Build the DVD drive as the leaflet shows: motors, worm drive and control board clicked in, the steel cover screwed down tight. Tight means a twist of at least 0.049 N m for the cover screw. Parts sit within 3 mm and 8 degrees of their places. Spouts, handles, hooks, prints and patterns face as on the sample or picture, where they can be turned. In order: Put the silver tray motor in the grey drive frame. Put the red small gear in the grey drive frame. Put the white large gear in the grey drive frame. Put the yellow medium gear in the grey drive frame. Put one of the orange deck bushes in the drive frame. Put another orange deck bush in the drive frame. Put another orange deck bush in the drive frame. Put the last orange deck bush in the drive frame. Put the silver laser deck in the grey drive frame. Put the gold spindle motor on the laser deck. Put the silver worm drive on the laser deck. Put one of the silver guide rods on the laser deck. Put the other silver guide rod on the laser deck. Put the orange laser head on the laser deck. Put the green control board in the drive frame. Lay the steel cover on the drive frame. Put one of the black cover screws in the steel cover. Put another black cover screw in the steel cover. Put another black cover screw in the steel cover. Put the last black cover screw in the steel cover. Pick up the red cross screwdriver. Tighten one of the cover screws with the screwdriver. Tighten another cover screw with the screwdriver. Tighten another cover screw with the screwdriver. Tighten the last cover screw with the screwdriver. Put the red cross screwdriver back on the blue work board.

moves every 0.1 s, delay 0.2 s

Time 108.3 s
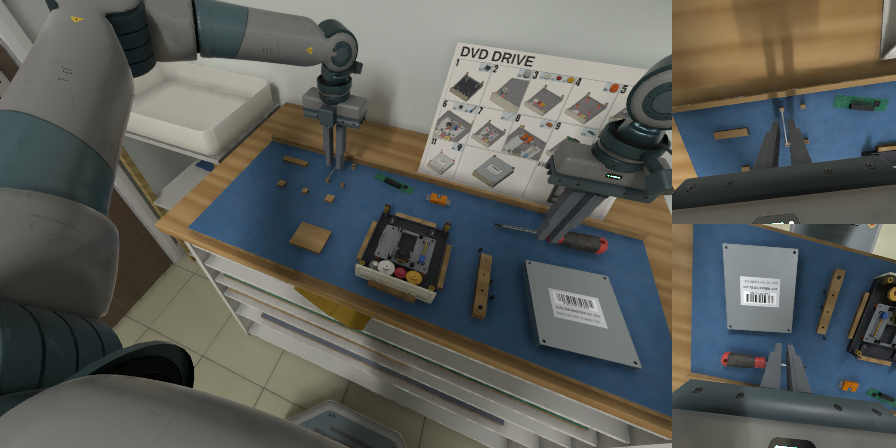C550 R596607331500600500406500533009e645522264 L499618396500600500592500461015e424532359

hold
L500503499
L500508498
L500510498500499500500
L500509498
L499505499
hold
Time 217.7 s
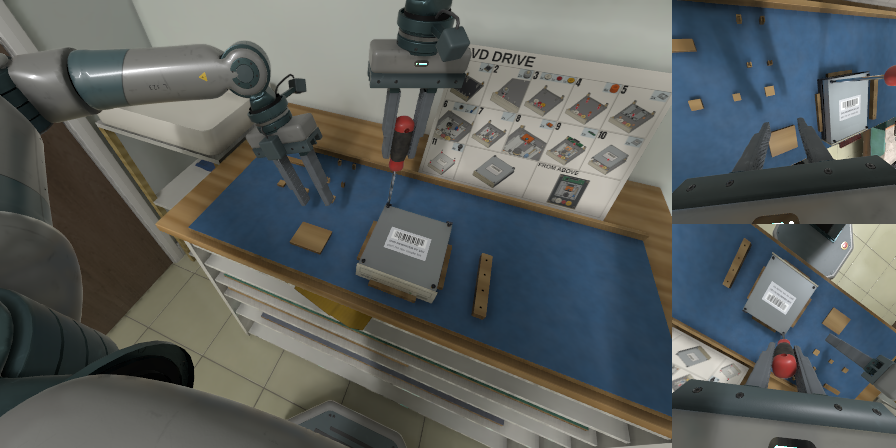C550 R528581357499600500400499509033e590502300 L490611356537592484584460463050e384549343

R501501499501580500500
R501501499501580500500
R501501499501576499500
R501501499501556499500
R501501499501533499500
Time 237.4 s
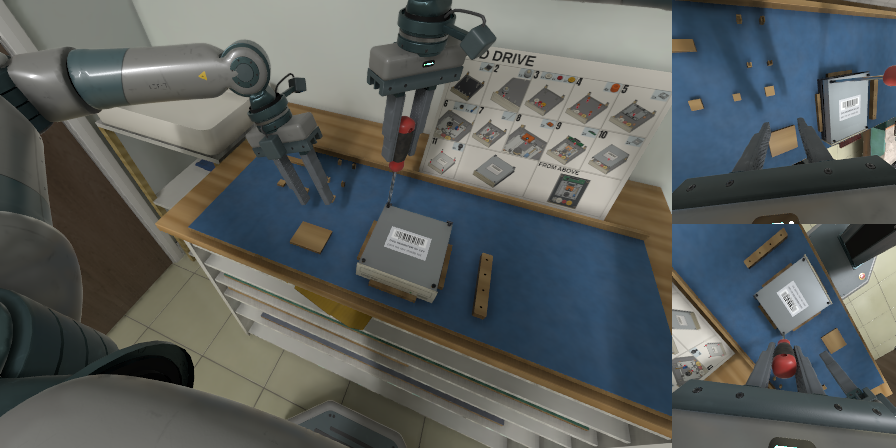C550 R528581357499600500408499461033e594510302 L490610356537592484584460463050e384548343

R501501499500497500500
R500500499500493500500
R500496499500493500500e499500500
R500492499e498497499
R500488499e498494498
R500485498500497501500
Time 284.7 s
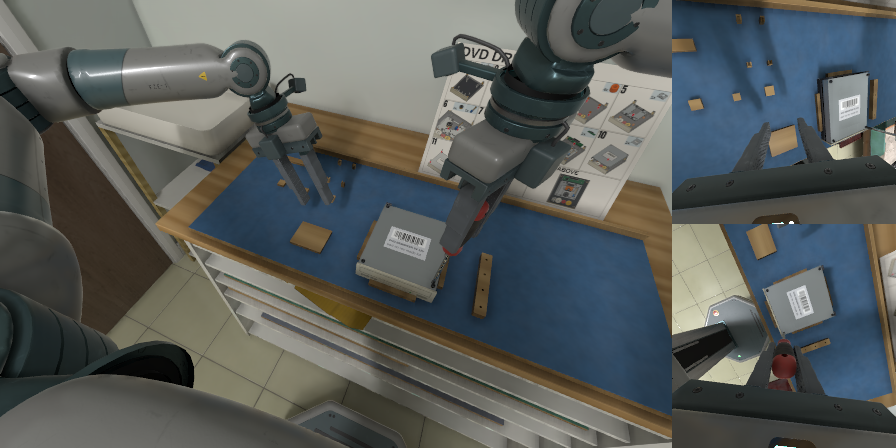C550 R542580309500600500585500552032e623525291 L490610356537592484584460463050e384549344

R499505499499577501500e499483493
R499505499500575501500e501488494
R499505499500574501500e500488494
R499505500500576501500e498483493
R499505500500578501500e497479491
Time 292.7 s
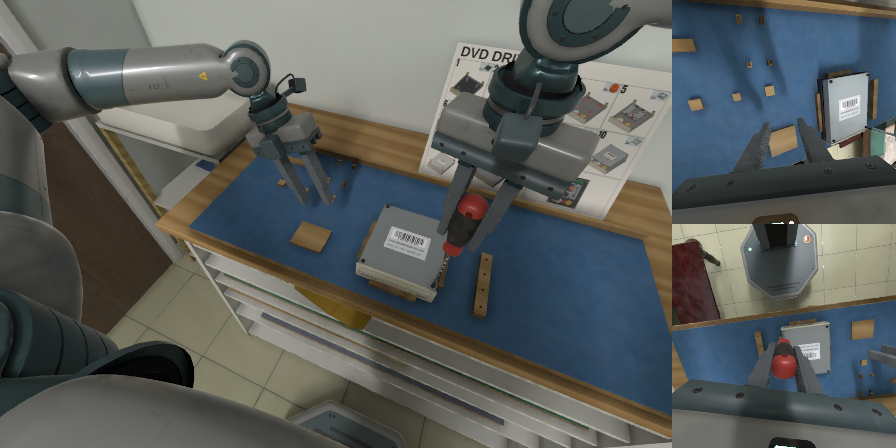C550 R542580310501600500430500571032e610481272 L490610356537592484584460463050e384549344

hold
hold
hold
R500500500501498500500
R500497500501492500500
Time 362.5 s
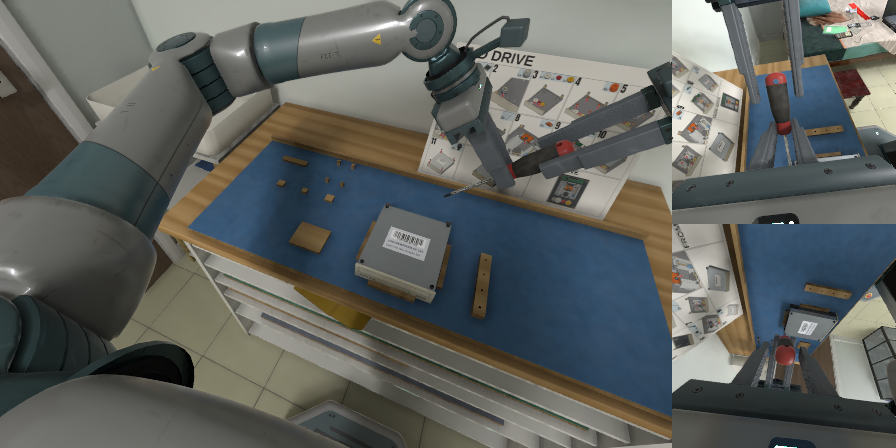C550 R579568338438574526464502407055e657540247 L571582342563574475462501408025e446550364

R542514444491500479500e507485466 L523511499505499511500
R541523440489500476500 L531515499507499515500
R541527440489500475500 L539519500508498519500
R541528439489500475500 L546523500510498523500
R540527440489500475500 L552526500511497526500
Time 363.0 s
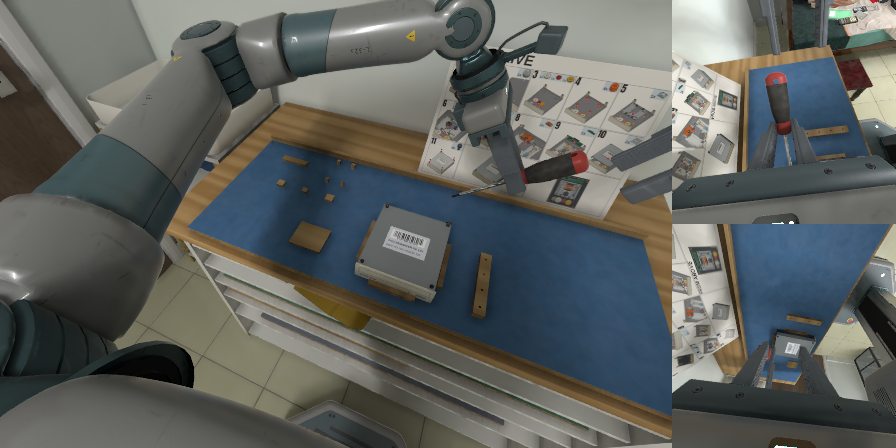C550 R596566321455587519464502407055e660534234 L578585342554581478462500407025e458545363

R538525442490500476500 L554527499512497528500
R531520452491500479500 L551525499512497526500
R524515462493500484500 L545522499511498523500
R518511471494499487500e501498490 L538521499509498520500
R513508477495499490500 L530531499507499516500
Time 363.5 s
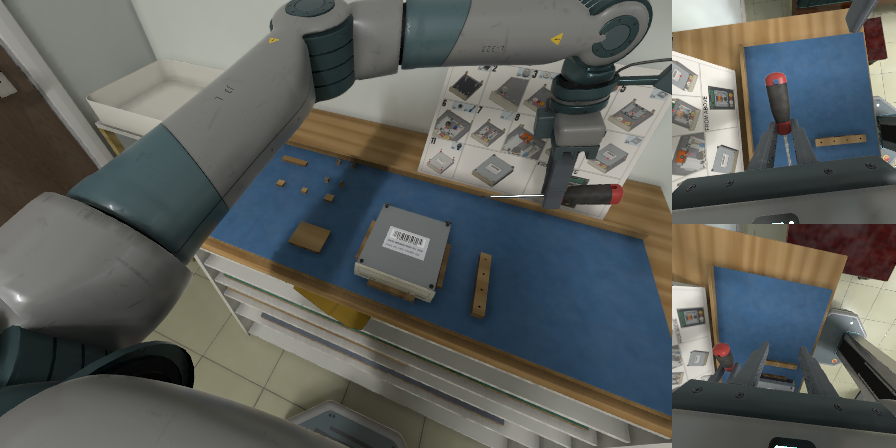C550 R611577298485599507464501407055e661533222 L597596342523597490465499406025e497536350

R510506482496500492500 L522544499506499512500
R505504488 L513552499
L506552500503500504500
R500500498 L502540500
L500528499
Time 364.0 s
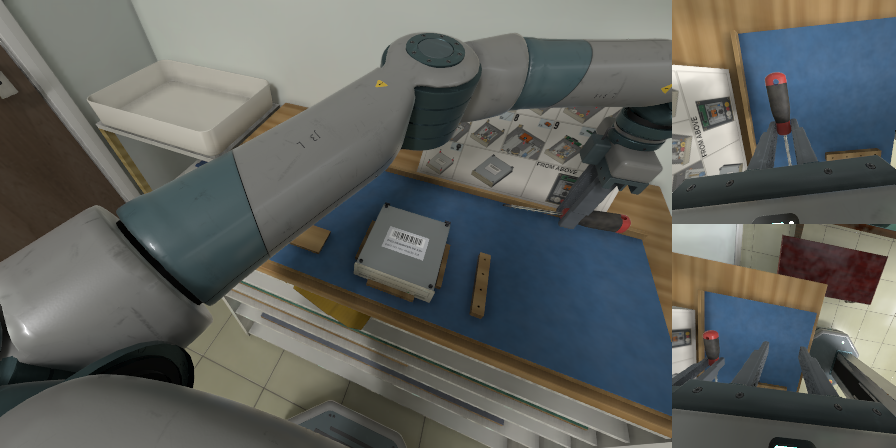C550 R617581290498600501464500407055e661533219 L609607342502600499466500406025e524541329

L499517499
L498511499
L498507499
L498503499500499500523
hold
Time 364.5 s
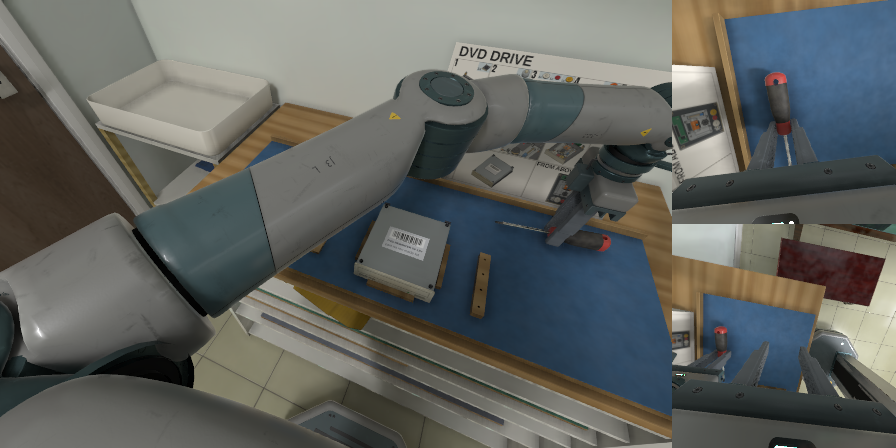C550 R618582289499600500464500407055e662533219 L611622342499600501466501406025e527548327

hold
hold
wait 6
L498494500
L498488500
L498478500
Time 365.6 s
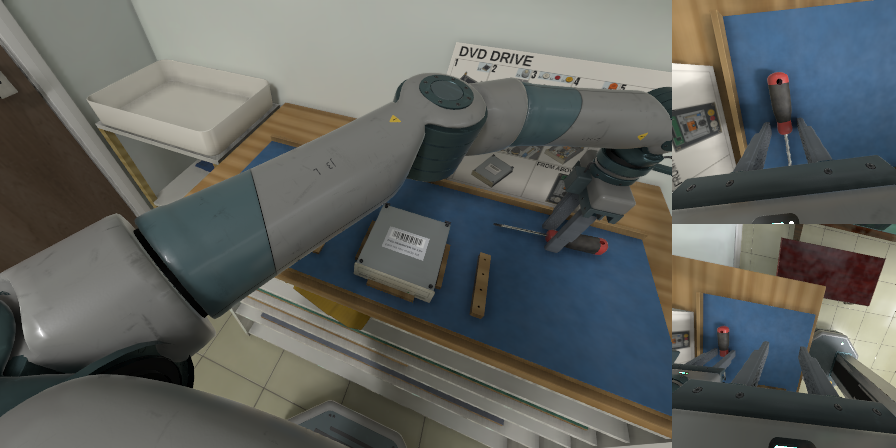C550 R618582289499600500464500407055e662533219 L611623342499600501467501406048e527549327

L498469499
L498458499
L498450499
L498448499
L498451499
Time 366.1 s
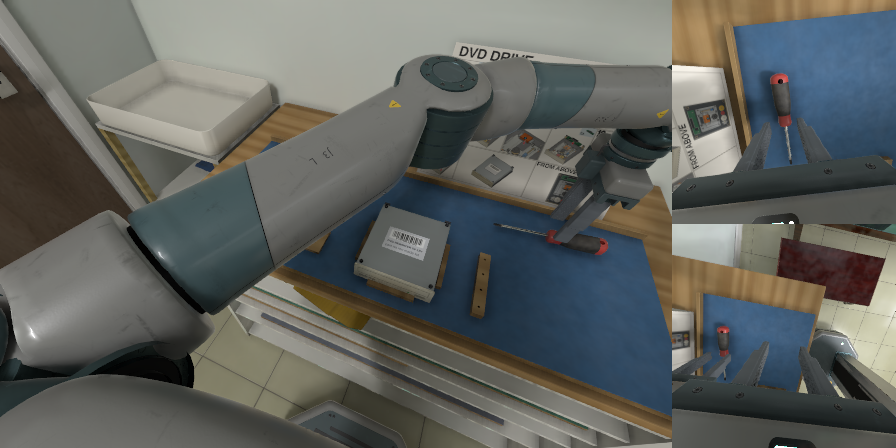C550 R618582289499600500464500407055e662533219 L610613343499600501467501406048e527544327

L497460499
L498471499
L498482499
L498491499
hold
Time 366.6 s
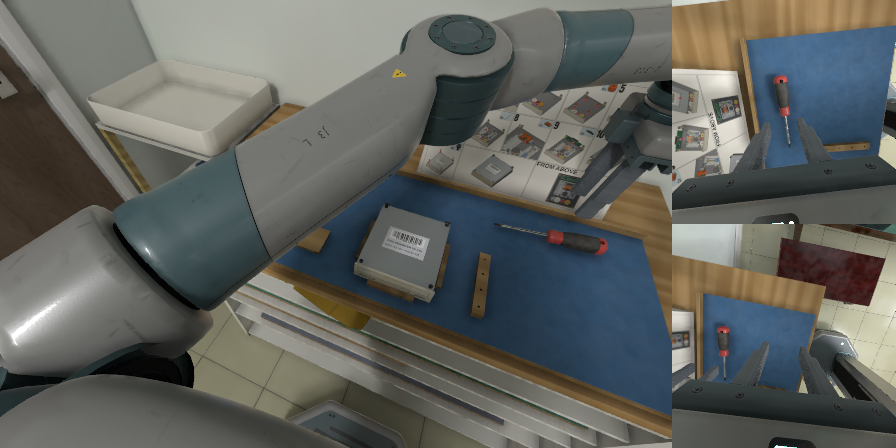C550 R618582289499600500464500407055e662533219 L610597342499600501467501406048e527535325

hold
hold
hold
hold
hold
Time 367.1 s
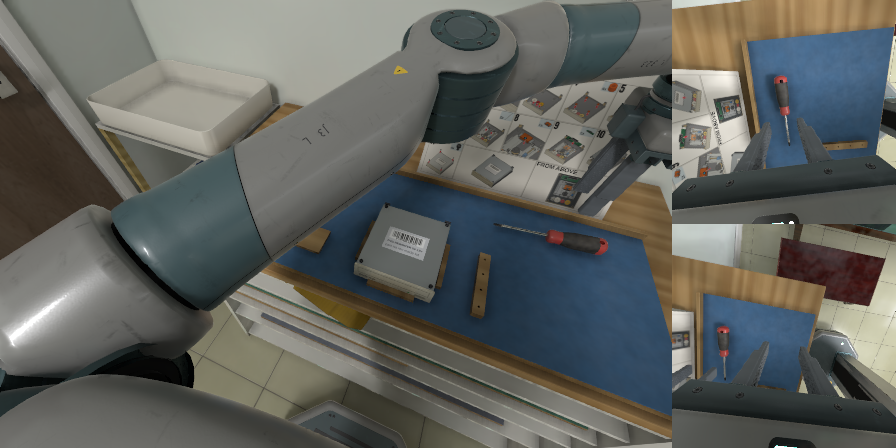C550 R618582289499600500464500407055e662533219 L610595342499600501467501406048e527533324

hold
hold
hold
hold
hold
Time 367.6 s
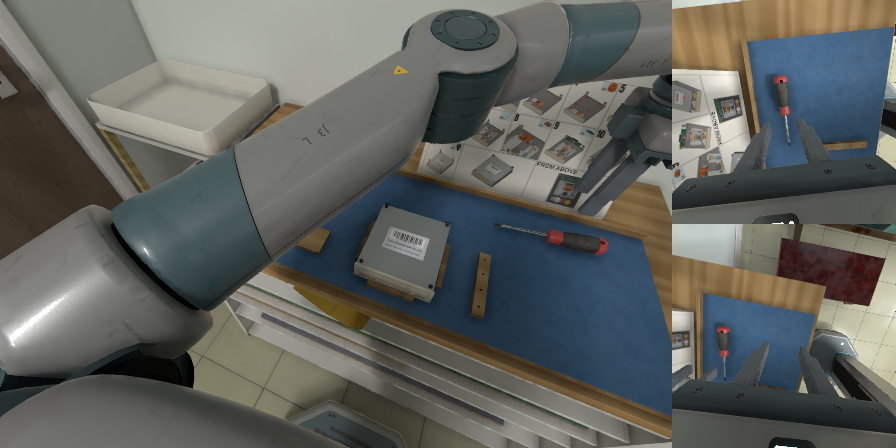C550 R618582289499600500464500407055e662533219 L610595342499600501467501406048e527533324

done
